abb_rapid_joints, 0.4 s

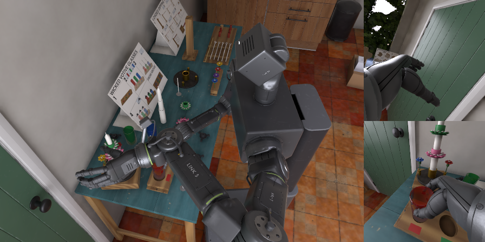R joints -2 21 -33 117 0 -55 72, 440 -47 920, 17 56 -81, 96 -28 0, 49, tips 12 10 104, 17 72 105, 3 71 105, -11 65 102, -23 67 92. L joints -29 124 53 130 38 -77 165, 541 235 1449, 91 -33 -26, -39 -90 -21, 81, tips 13 10 103, 18 -89 104, 3 -89 105, -11 -90 102, -24 -88 86. Torso joints 856. Base. Camera 301 610 2066, 1 -62 -78, -100 4 -5
T_ROB_R: MoveAbsJ [-2.4,21.4,-33.3,116.6,-0.1,-54.7,72.0], vmax, fine, tool0;
T_ROB_R: g_MoveTo 49.0;
T_ROB_R: Set_thumb [12.2,10.0,104.4];
T_ROB_R: Set_index [17.5,71.8,105.2];
T_ROB_R: Set_middle [3.0,71.4,105.0];
T_ROB_R: Set_ring [-10.7,65.4,101.7];
T_ROB_R: Set_little [-23.0,66.8,92.0];
T_ROB_L: MoveAbsJ [-28.6,123.8,52.7,129.7,37.7,-76.8,165.2], vmax, fine, tool0;
T_ROB_L: g_MoveTo 80.6;
T_ROB_L: Set_thumb [12.7,10.3,103.3];
T_ROB_L: Set_index [17.7,-89.0,104.3];
T_ROB_L: Set_middle [3.3,-89.5,105.3];
T_ROB_L: Set_ring [-10.5,-90.1,102.1];
T_ROB_L: Set_little [-23.6,-87.9,85.7];
Set_torso [856.0];
Set_base [0.0,0.0,0.0];

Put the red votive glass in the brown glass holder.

T_ROB_R: MoveAbsJ [-1.5,21.2,-33.8,116.0,0.6,-54.7,71.4], vmax, fine, tool0;
T_ROB_R: g_MoveTo 34.4;
T_ROB_R: Set_thumb [13.1,37.1,98.5];
T_ROB_R: Set_index [16.9,55.9,103.4];
T_ROB_R: Set_middle [3.3,60.9,103.2];
T_ROB_R: Set_ring [-10.4,62.4,101.3];
T_ROB_R: Set_little [-22.9,66.6,92.1];
T_ROB_L: MoveAbsJ [-28.7,123.8,52.7,129.7,37.7,-76.7,165.3], vmax, fine, tool0;
Set_base [0.1,0.1,0.0];
